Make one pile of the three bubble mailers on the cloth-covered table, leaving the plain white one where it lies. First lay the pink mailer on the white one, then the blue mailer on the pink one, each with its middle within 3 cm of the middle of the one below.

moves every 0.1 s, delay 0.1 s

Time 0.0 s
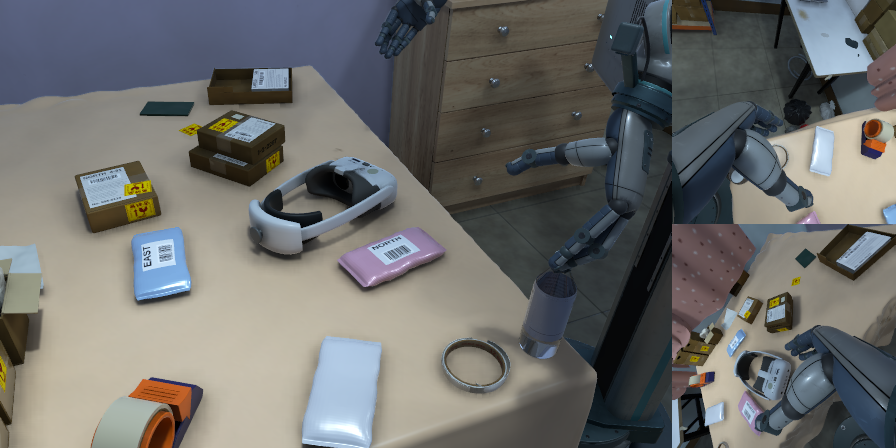C536 R533586527479534408425555537093t515490622i521603619m504605623r487605619l472601598e631550613 L556587378424563517472445579093t515510622i521397619m504395623r487394619l472398598e657589376

hold
L495501505
L488503514
L480506524498500499500
L473508533495500497500
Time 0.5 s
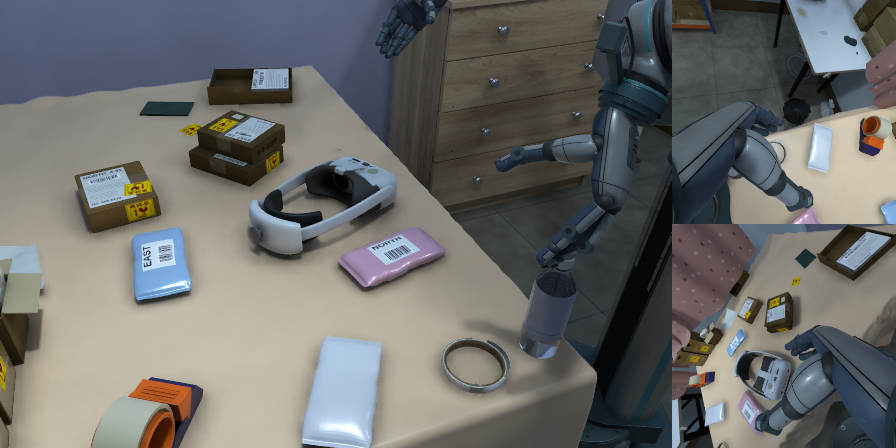C536 R533586527479534408425555537093t515490622i521603619m504605623r487605619l472601598e631550613 L552588382424563517472445579093t515510622i521397619m504395623r487394619l472398598e655587375

L470512538492500496500
L471515540490500495500
L473518540489499495500
L475520541488499494500
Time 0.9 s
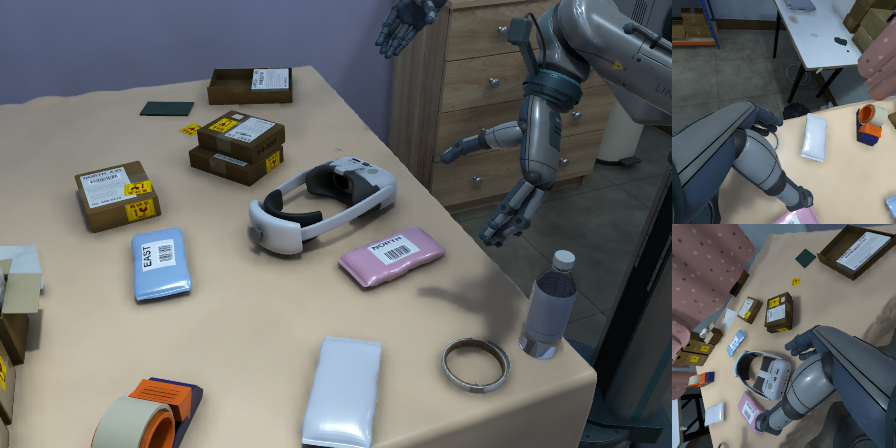C536 R533586527479534408425555537093t515490622i521603619m504605623r487605619l472601598e631550613 L540594398429570507468458585093t515510622i521397619m504395623r487394619l472398598e635572366

L478523540488500493500
L481527540488500493500
L483529539488500494500
L484532539487500494500
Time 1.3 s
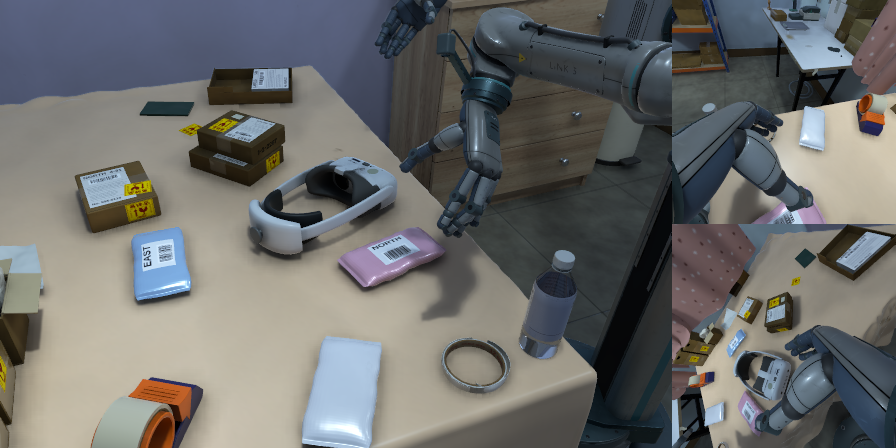C536 R533586527479534408425555537093t515490622i521603619m504605623r487605619l472601598e631550613 L531605414436577492463479590093t515510622i521397619m504395623r487394619l472398598e603552371

L486533537488500494500
L487535536489500493500
L488536531490500494500
L490536526491500495500
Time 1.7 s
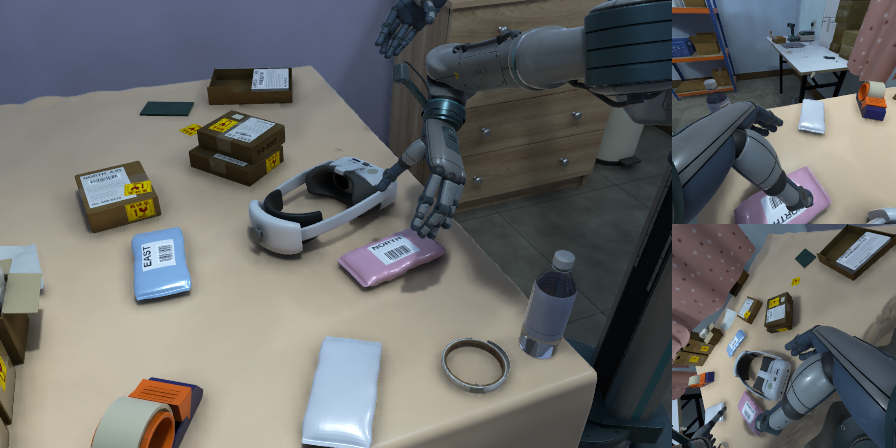C536 R533586527479534408425555537093t515490622i521603619m504605623r487605619l472601598e631550613 L524620430444579477461499592093t515510622i521397619m504395623r487394619l472398598e576547393

L493532518493500496500e478520534
L495524510495501498500e488518520
L498514504497501499500
L500506501
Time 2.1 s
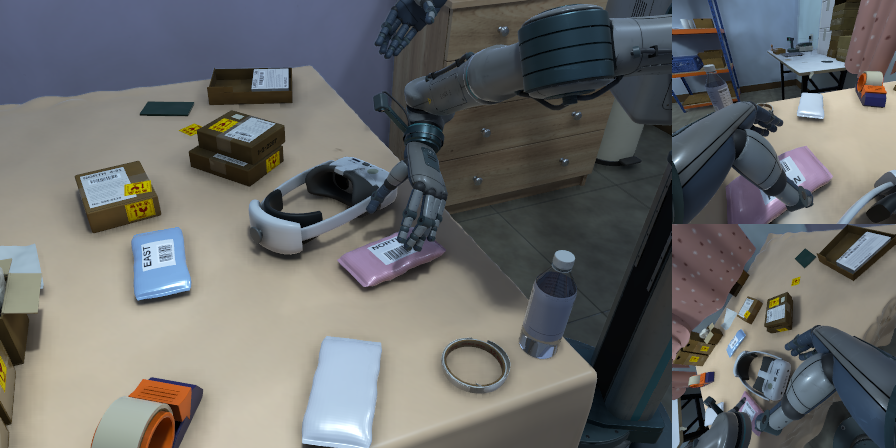C536 R533586527479534408425555537093t515490622i521603619m504605623r487605619l472601598e631550613 L522632436448579468461511591093t515510622i521397619m504395623r487394619l472398598e565555408

hold
hold
L499501500
L499511499
L500522498501499499500
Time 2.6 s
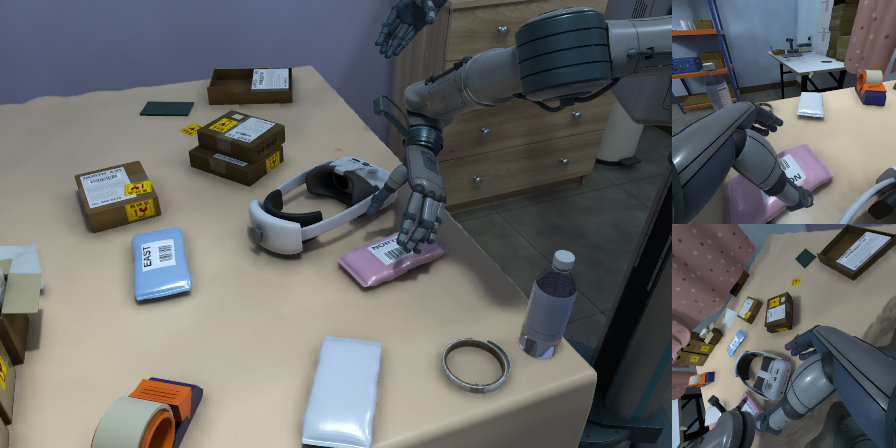C536 R533586527479534408425555537093t515490622i521603619m504605623r487605619l472601598e631550613 L521633437448579468461511591093t515510622i521397619m504395623r487394619l472398598e564556410

L501528498
L500529499500500500500
L500524500
L501517500
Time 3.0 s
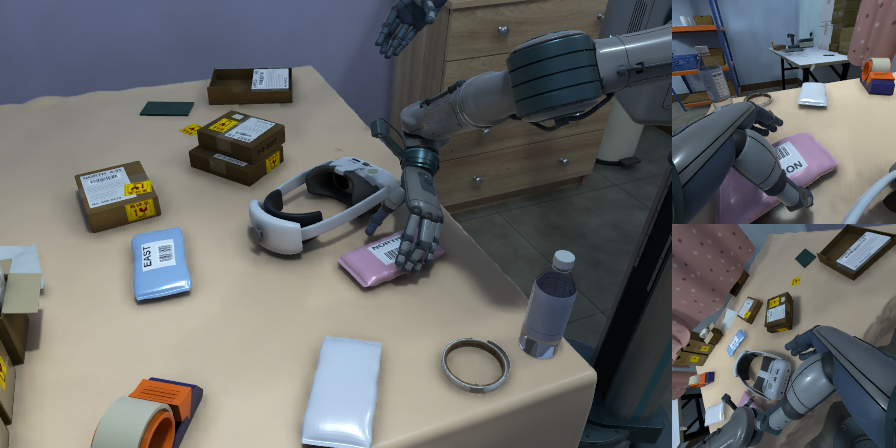C536 R533586527479534408425555537093t515490622i521603619m504605623r487605619l472601598e631550613 L521644436449580468460511591093t515510622i521397619m504395623r487394619l472398598e564564411

L501509500
L500503500
Lt497500500
Lt496500500
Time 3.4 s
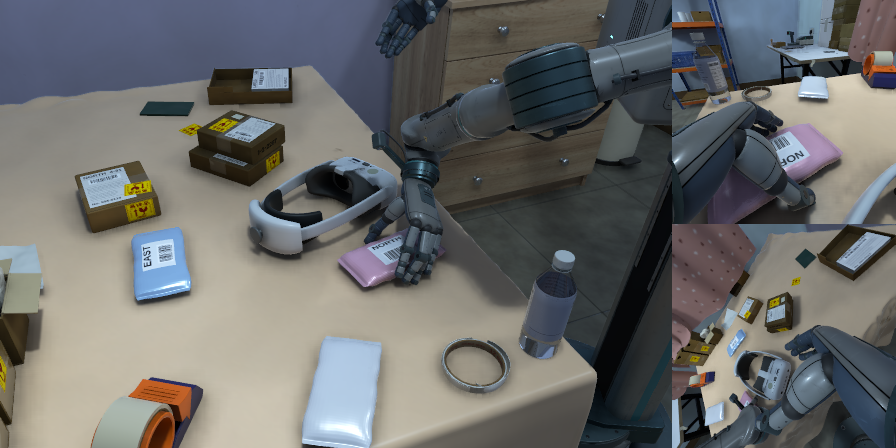C536 R533586527479534408425555537093t515490622i521603619m504605623r487605619l472601598e631550613 L522649436448579468460510591093t518510622i521397619m504395623r488394619l472398598e564567412

Lt497494500i500505502m500506500r500506500l500504502
Lt497488500i500511503m500512500r500512500l500508504
Li500511503m500512500r500513500
Lt497488500i500510502m500512500r499513500l500505503
Lt497488500i500510501m500512500r499514501l500506502
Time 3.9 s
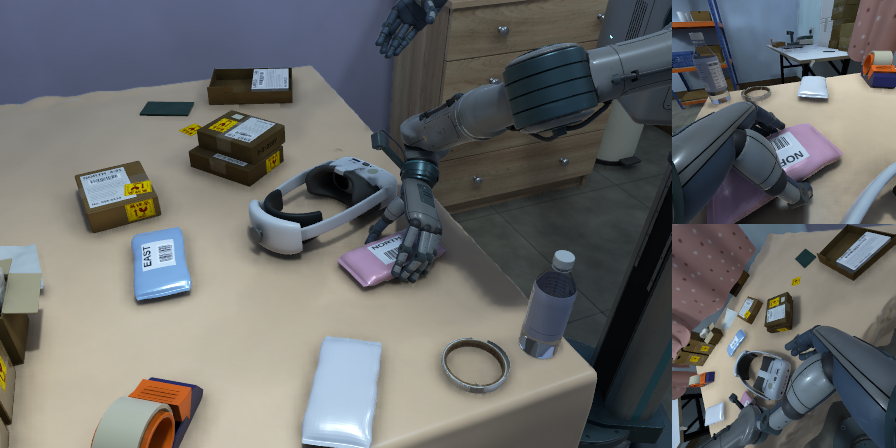C536 R533586527479534408425555537093t515490622i521603619m504605623r487605619l472601598e631550613 L521649436448580468460510591082t518502622i521406622m504405623r489401619l472405602e564567412

Lt498488500i500510501m500511500r499515501l501507503
Lt498499500i500504501m500499500r499510501l501507503
Lt498492501i500507501m500501500r498511501l500505502
Lt499485500i500511501m500504499
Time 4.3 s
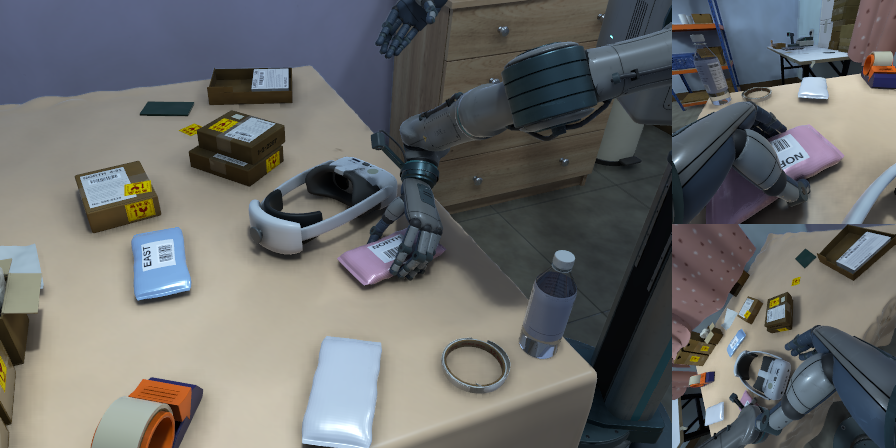C536 R533586527479534408425555537093t515490622i521603619m504605623r487605619l472601598e631550613 L522648436449580468460511591075t517500622i521410622m504410623r489408619l472413605e563567412

Lt499480500i500514501m500506500
L499501500
L499493500t499481499l500502500
L499483498m500505499r499508500
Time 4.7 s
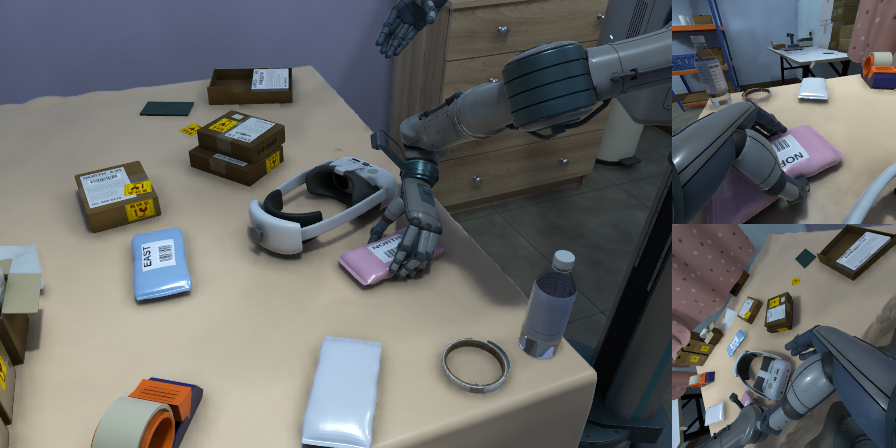C536 R533586527479534408425555537093t515490622i521603619m504605623r487605619l472601598e631550613 L522648436449580468460512591072t517498622i521412623m504410623r488412619l472415605e563567412

L497471491501497501500i500512500
L495465482500495500500t499482499i500513500m500506499r500502500l501502501
L490470470500492500500t499482499
L487481459500490500500t499481499i500514500m500507500r500503500l500503501e512492477
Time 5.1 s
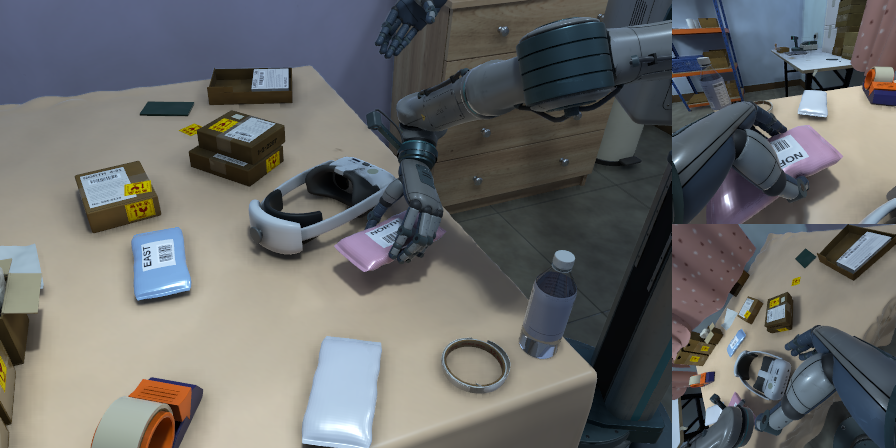C536 R533586527479534408425555537093t515490622i521603619m504605623r487605619l472601598e631550613 L520635430450580466456511589070t517496623i521412623m504410623r487417619l472416606e565558408

L485490453499489500500t499480498i500515500r500503500
L485495452499488500500m500507500r500503500
L485496452500488500500m500507500r500503500
L485497452500488500500l501502500
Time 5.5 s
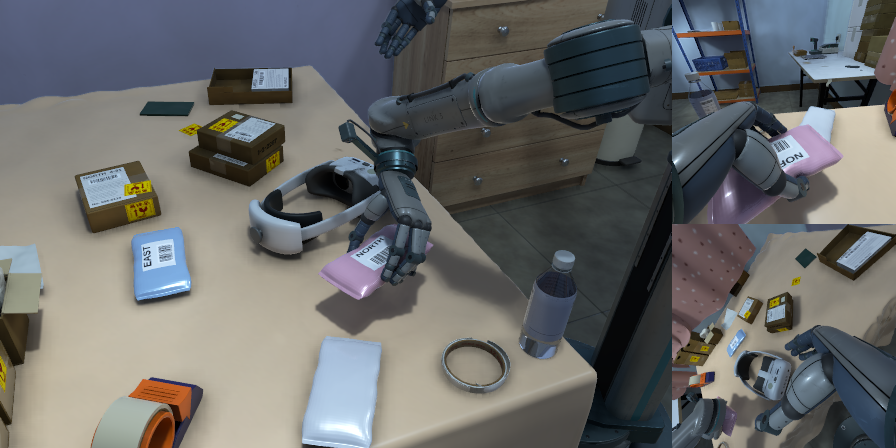C536 R533586527479534408425555537093t515490622i521603619m504605623r487605619l472601598e631550613 L514631409457580457441511580069t517496623i521413623m504411623r487418620l471417606e570556399

L486497452499488500500
L485497451499488500500i500515500m500507499
L485497451499488500500t499480498r500503500
L485498452499488500500l500502501
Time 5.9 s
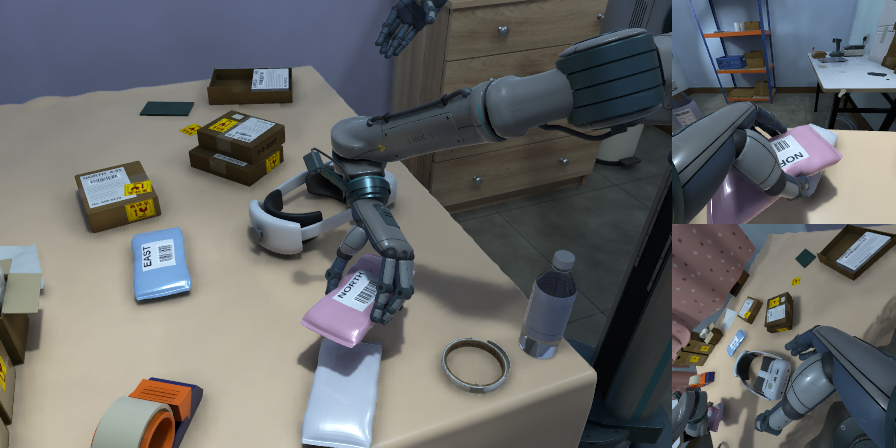C536 R533586527479534408425555537093t515490622i521603619m504605623r487605619l472601598e631550613 L508630388466580450427511568068t517496623i521413623m504411623r487418620l472418606e572557395

L486501456499490501500
L488504463500492501500m500508500e498515505
L493508475500494500500e496516506
L496511487500496500500r500503500
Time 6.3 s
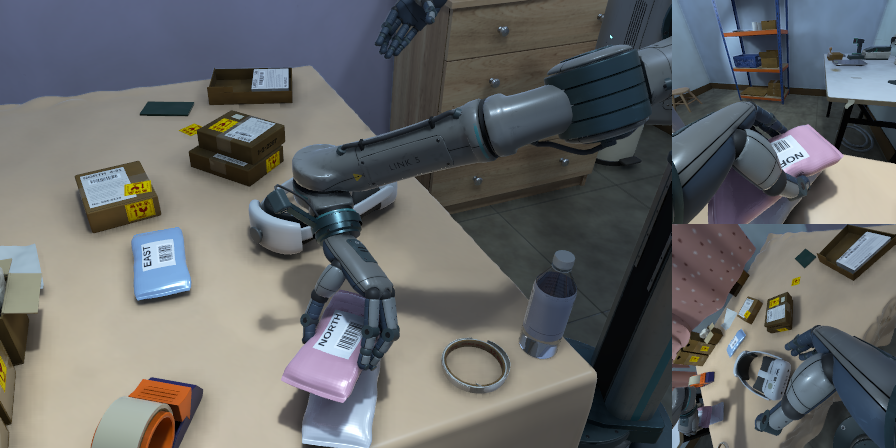C536 R533586527479534408425555537093t515490622i521603619m504605623r487605619l472601598e631550613 L503631369474580446418511556068t518496623i521413623m504412623r487419620l471418606e571562397

L498508496
Lm500507499
hold
Lt498479497
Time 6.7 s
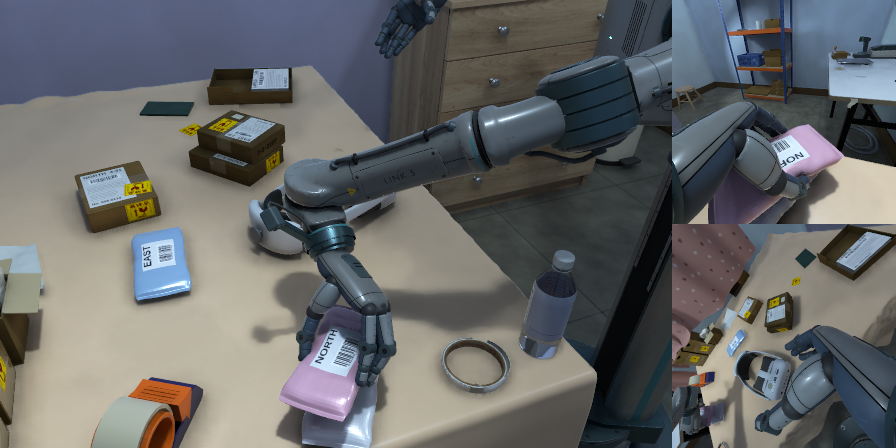C536 R533586527479534408425555537093t515490622i521603619m504605623r487605619l472601598e631551613 L502634367475580445417511554068t518496623i521413623m504412623r487419620l471418606e570566399

L500501500
L500506500
L500511501499500501500l501502500
L500514501m500508499
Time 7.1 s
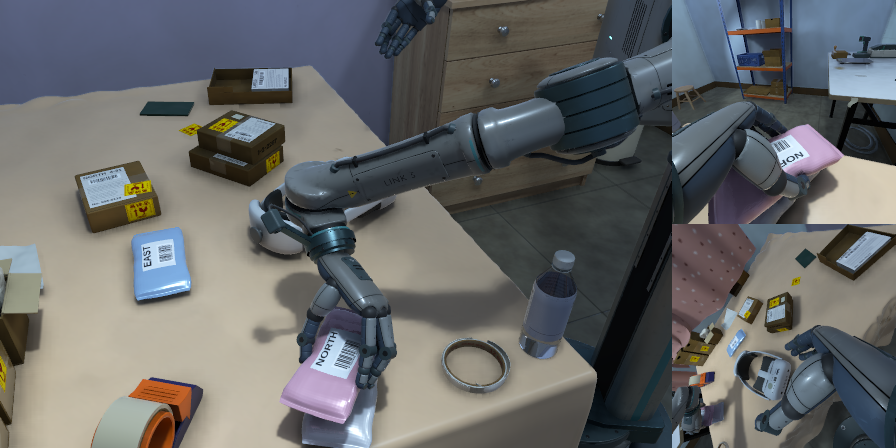C536 R533586527479534408425555537093t515490622i521603619m504605623r487605619l472601598e631551613 L502635367475580445417511554068t519495623i521413623m504412623r487419620l471418606e570566399

L500515500i500516500
L500512500
L500508500
L501505500
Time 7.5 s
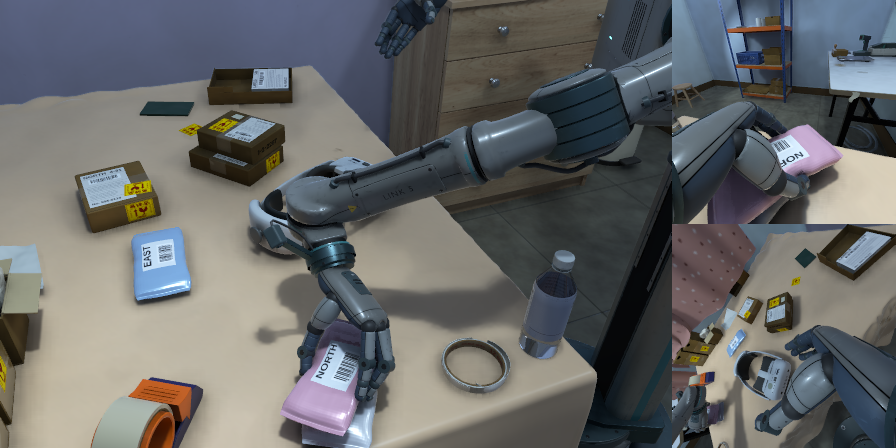C536 R533586527479534408425555537093t515490622i521603619m504605623r487605619l472601598e631551613 L502641367474579444417511554067t519495623i521413623m504412623r487419620l472419606e569570401

hold
hold
hold
Lt497483498i500513500m500505500r500501500l500499500
Lt497495500i500501500m500497500r500492502l500491498
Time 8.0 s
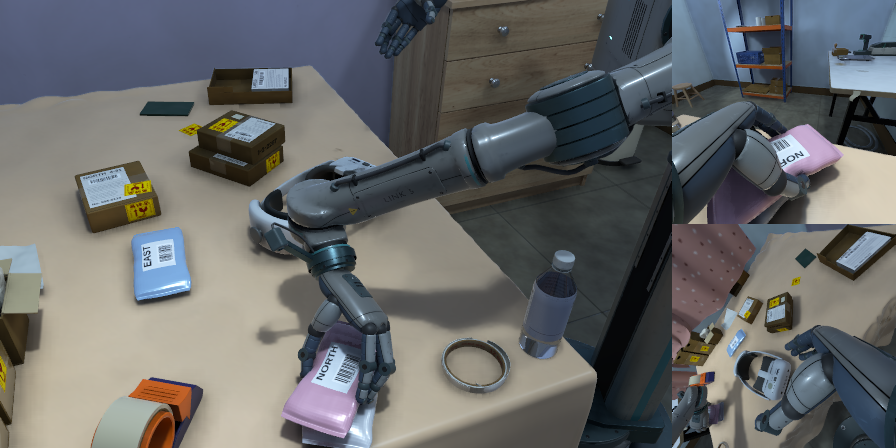C536 R533586527479534408425555537093t515490622i521603619m504605623r487605619l472601598e631551613 L502642367474579444417511554068t519495623i521413623m504412623r487419620l472419606e569571401

Lt496510500i501488498m500487500r501481501l500484494
Lt496514499i501485497m500485500r501479499l501487495
L500500500t497514498i501487496m501487499r501487498l501491496
Lt499508499i500493498m501494500r500494499l500493496
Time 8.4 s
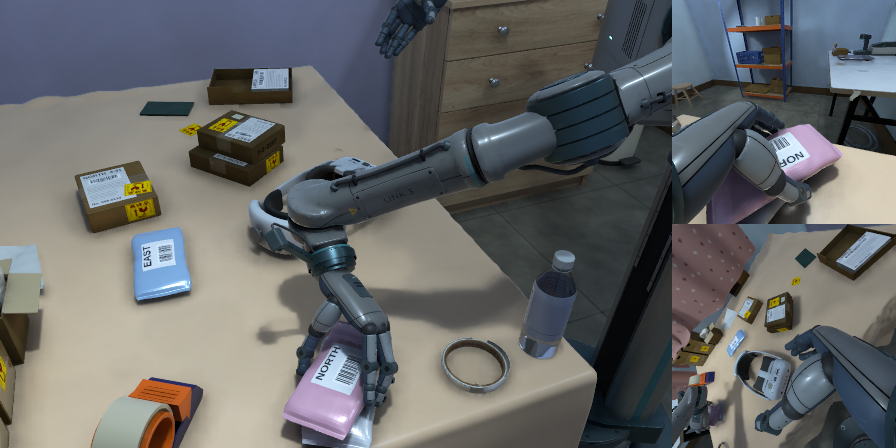C536 R533586527479534408425555537093t515490622i521603619m504605623r487605619l472601598e631551613 L502642367474579444417511554092t515506623i521400620m504398623r488400620l472404601e569571401

Lt500502500i500499500m500499500r500496499
hold
L499494500
L499483500t500499500
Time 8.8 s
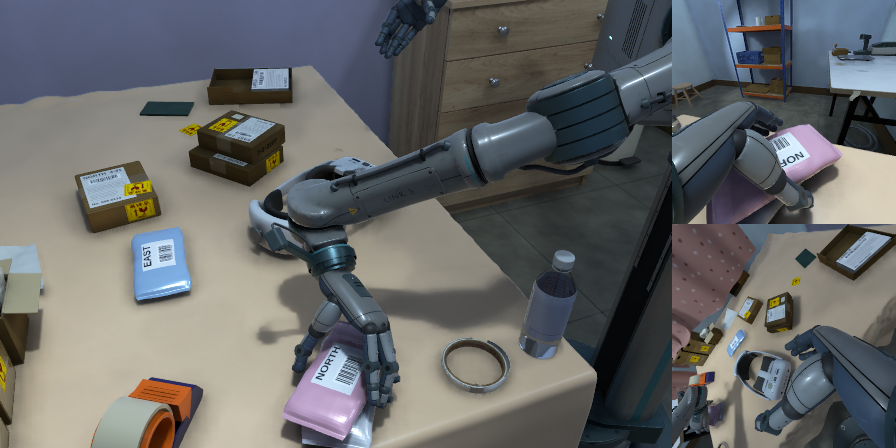C536 R533586527479534408425555537093t515490622i521603619m504605623r487605619l472601598e631551613 L502642368474579444417511554093t515511622i521396619m504394623r488395619l472398598e569571401

L498471501500503500500
L495462503499507500500
L490462507498511499500
L483468510498514499500
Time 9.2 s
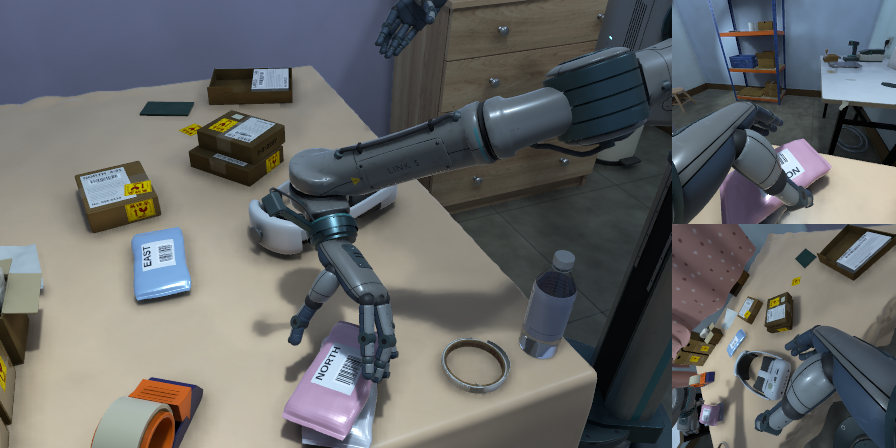C536 R533586527479534408425555537093t515490622i521603619m504605623r487605619l472601598e631551613 L500628369470578446421512560093t515510622i521397619m504395623r488394619l472398598e571563397

L477475512497517500500
L475483514497517500500
L474488515497518499500
L474491515497518499500e499501501
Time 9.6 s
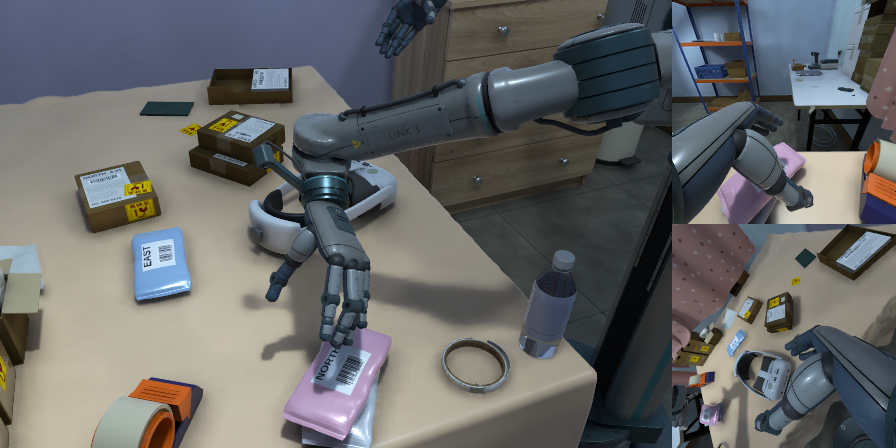C536 R533586527479534408425555537093t515490622i521603619m504605623r487605619l472601598e631551613 L490618374458577452439515577093t515510622i521397619m504395623r488394619l472398598e572556396

L474493515497518500500
L475494515498517500500
L475494515498517500500
L474494514497518500500
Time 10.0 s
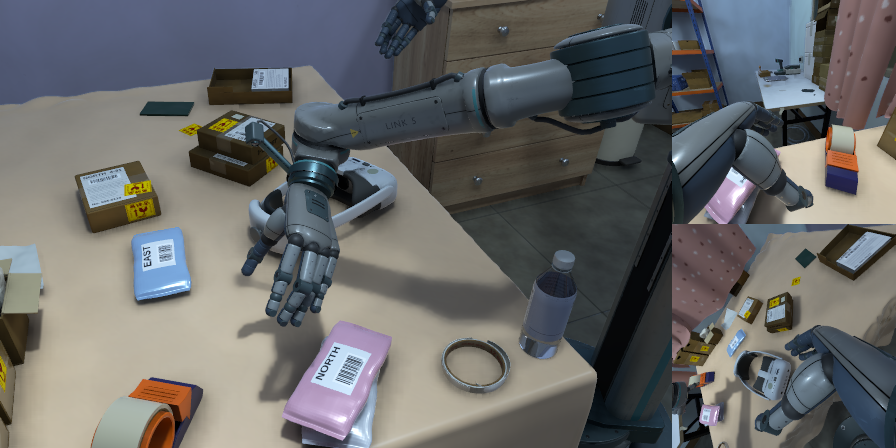C536 R533586527479534408425555537093t515490622i521603619m504605623r487605619l472601598e631550613 L478615381447575461461519590093t515510622i521397619m504395623r488394619l472398598e571556397

L475494514497518500500
L475494514498518500500
L475494514498518500500
L475494513497517500500
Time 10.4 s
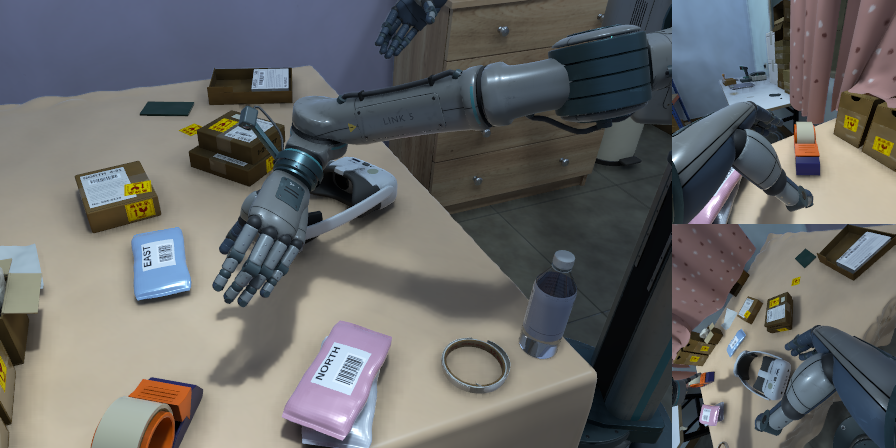C536 R533586527479534408425555537093t515490622i521603619m504605623r487605619l472601598e631550613 L466612387438574474487523596093t515510622i521397619m504395623r488394619l472398598e571557398

L473494513497517500500
L472494512498518500500
L471493511498518500500
L469493510497517500500
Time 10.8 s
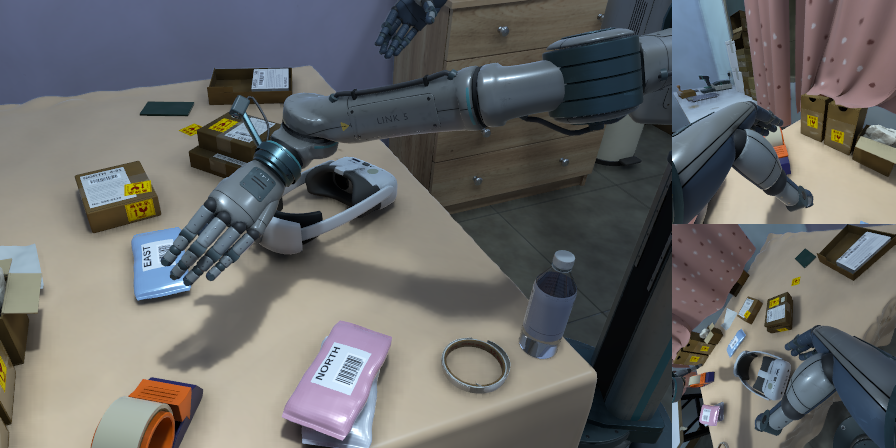C536 R533586527479534408425555537093t515490622i521603619m504605623r487605619l472601598e631550613 L454609393433574488513528595093t515510622i521397619m504395623r488394619l472398598e570558399

L467493508497517500500
L468494506498516500500
L472495504499513500500
L477496501499510500500
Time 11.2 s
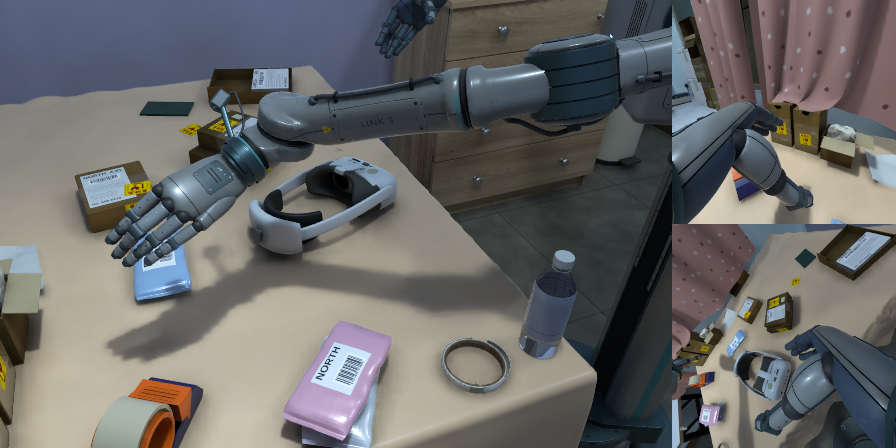C536 R533586527479534408425555537093t515490622i521603619m504605623r487605619l472601598e631550613 L440606397432574501536531588093t515510622i521397619m504395623r488394619l472398598e566561405

L485497500499506500500
hold
hold
L500500498
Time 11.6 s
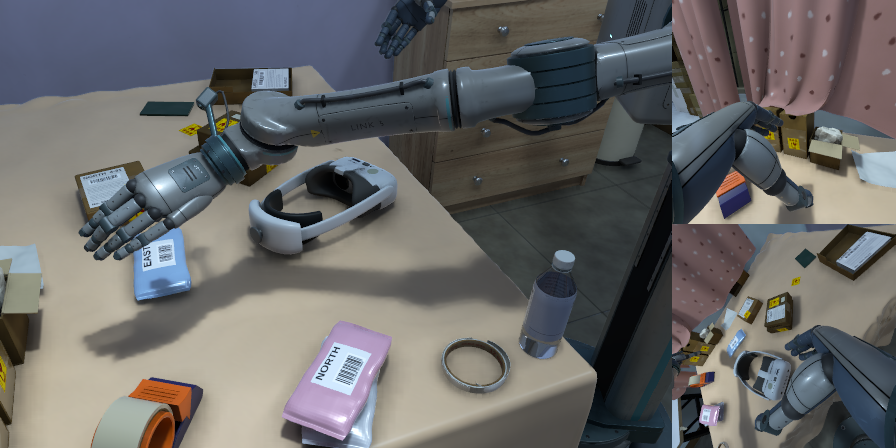C536 R533586527479534408425555537093t515490622i521603619m504605623r487605619l472601598e631550613 L435605398433574506543532585093t515510622i521397619m504395623r488394619l472398598e564564411

hold
hold
R500502500 L500502500e501504499
R500507500e500508500 L500507500e501510499
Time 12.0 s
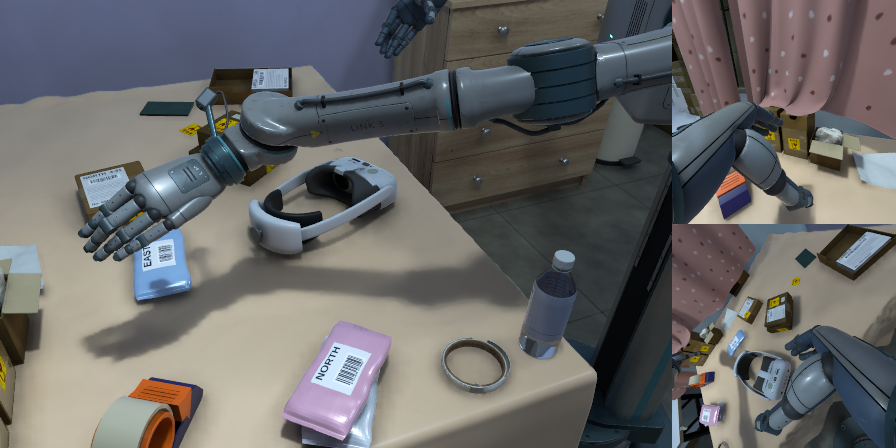C536 R533586527479534408425555537093t515490622i521603619m504605623r487605619l472601598e631550613 L435605398433574506542532585093t515510622i521397619m504395623r488394619l472398598e564564411

R500514500e500515500 L500514500e500516499
R500520500e500520500 L499520500e500520500
R500525500e500523500 L499526500e500524501
R500528500e499523500 L500528500e500525501
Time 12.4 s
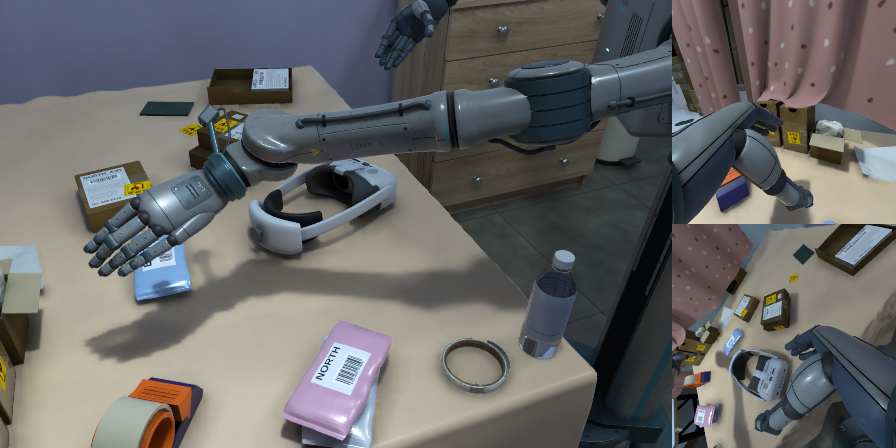C536 R533594527479534408425555537093t515490622i521603619m504605623r487605619l472601598e631556613 L435612398433574506542532585093t515510622i521397619m504395623r488394619l472398598e564571411

R500524500e499522500 L500524500e500523500
R500522500e500522500 L500522500e500522500
R500521500e500522500 L500521500e500521499
R500523500e500522500 L500522501e500522500
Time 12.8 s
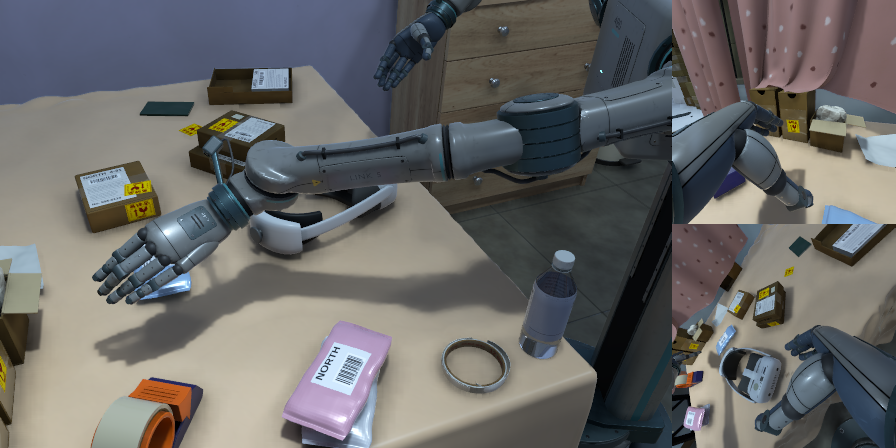C536 R533605527479534408425555537093t515490622i521603619m504605623r487605619l472601598e631566613 L435623398433574506542532585093t515510622i521397619m504395623r488394619l472398598e564581411

R500522500e500523500 L500522500e500522500
R500521500e500522500 L500522500e500522500
R500519500e500521500 L500519500e500521499
R500513500e500519500 L500512500e501516498
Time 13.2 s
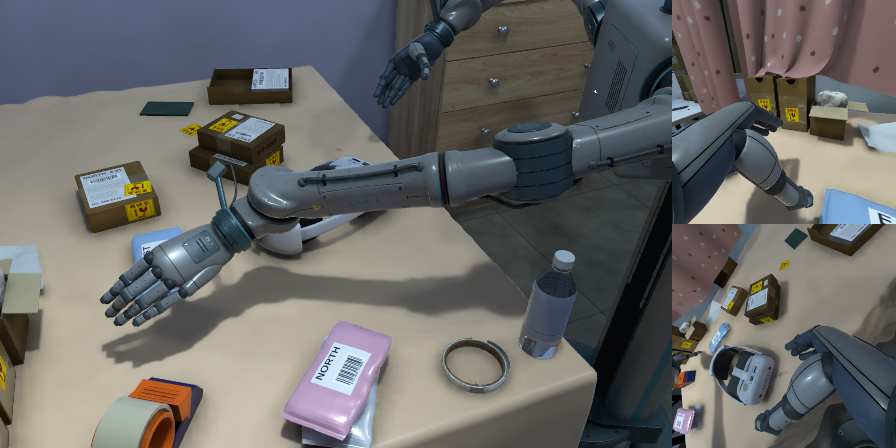C536 R533614527479534408425555537093t515490622i521603619m504605623r487605619l472601598e631576613 L435633398433574506542532585093t515510622i521397619m504395623r488394619l472398598e564591411

Re499510499 L500505500
hold
hold
hold
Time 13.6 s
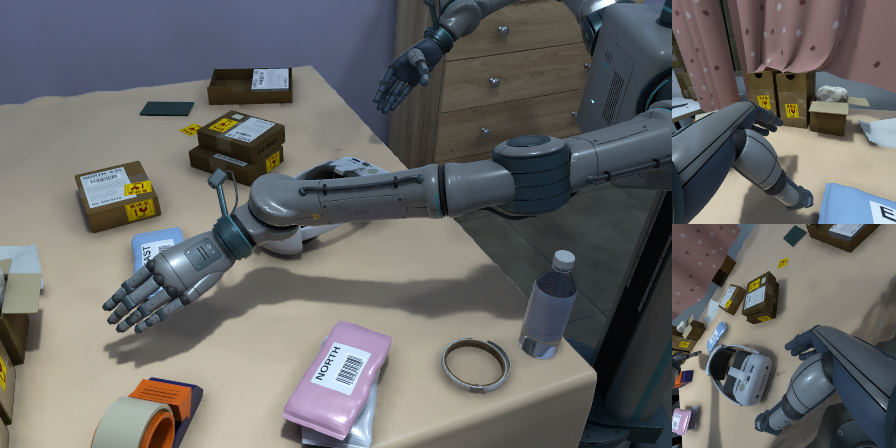C536 R533616527479534408425555537093t515490622i521603619m504605623r487605619l472601598e631580613 L435635398433574506542532585093t515510622i521397619m504395623r488394619l472398598e564595411

hold
L498508501
L497515502
L497520502
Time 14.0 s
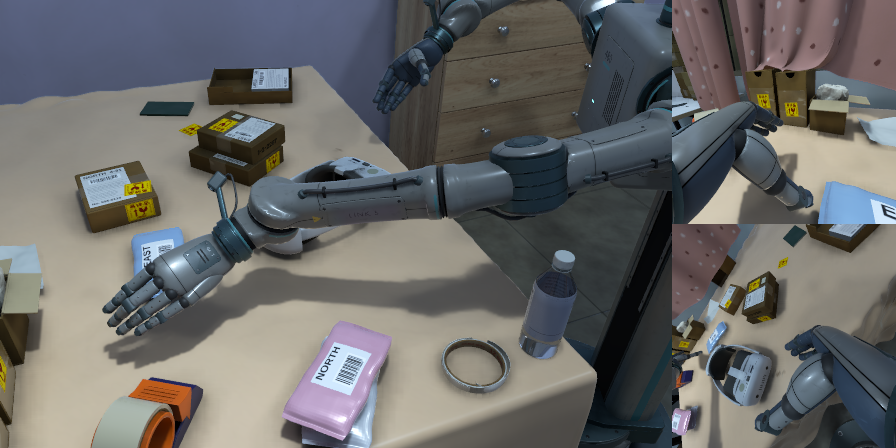C536 R533616527479534408425555537093t515490622i521603619m504605623r487605619l472601598e631580613 L435637398433574506542532585093t515510622i521397619m504395623r488394619l472398598e563596412

L499520501
L500517500500500501500
L501512501
L503508507
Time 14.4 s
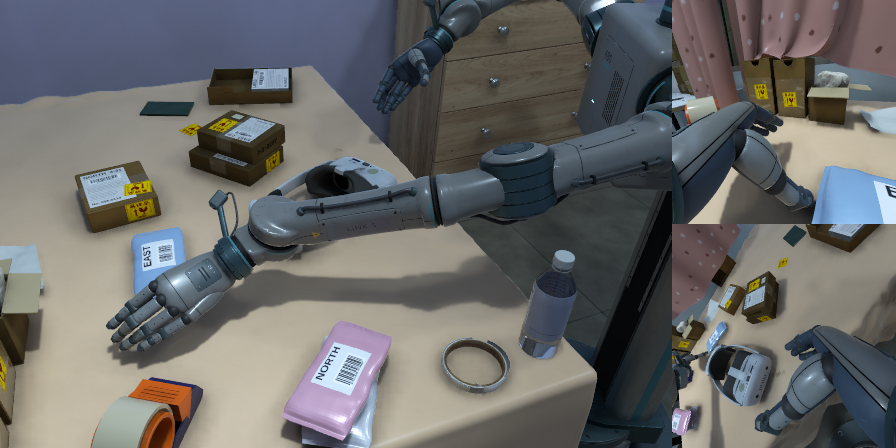C536 R533616527479534408425555537093t515490622i521603619m504605623r487605619l472601598e631580613 L434644398432573506542532585093t516510622i521397619m504395623r488394619l472398598e562601417

L506507514
L508506519t497504499
L510505520t495507498
L510505522t494509498
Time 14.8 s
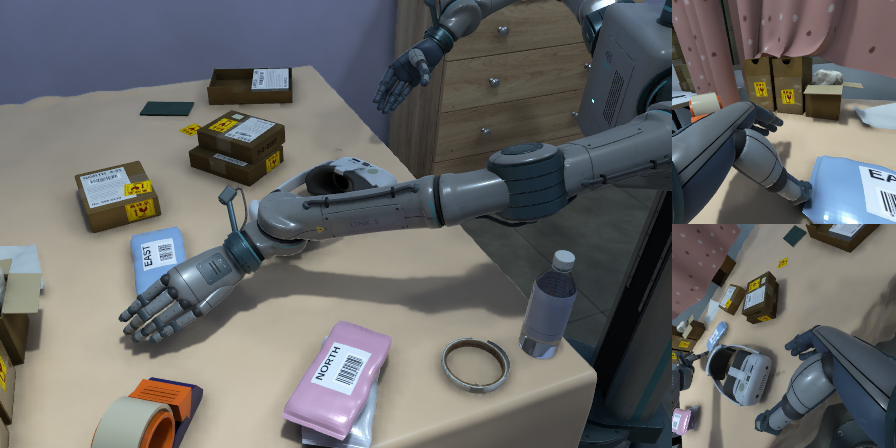C536 R533616527479534408425555537093t515490622i521603619m504605623r487605619l472601598e631580613 L437645404432573506542532585093t519503623i521397619m504395623r488394619l472398598e564599412

L510505522t493511497
L510505520t492512497
L508504517t491512497
L503495509t490512497
